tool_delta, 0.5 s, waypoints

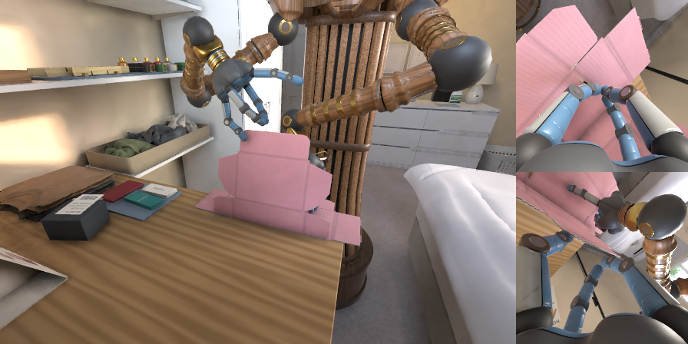R 10 149 670, 60 76 -24, 72 -64 -27, 195, tips 0 -81 182, 10 0 179, 0 140 160, -10 0 179. L 168 431 658, 18 89 -43, 93 -30 -22, 131, tips 0 9 179, 13 0 181, 1 -141 160, -13 0 181. Base. Camera 1235, 0 42 91, 100 1 0

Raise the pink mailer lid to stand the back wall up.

R451500499499502500494t500511493i500500500m500500500r500500501 L504502509490500504484i497500499m502509505r503500499 B500500500
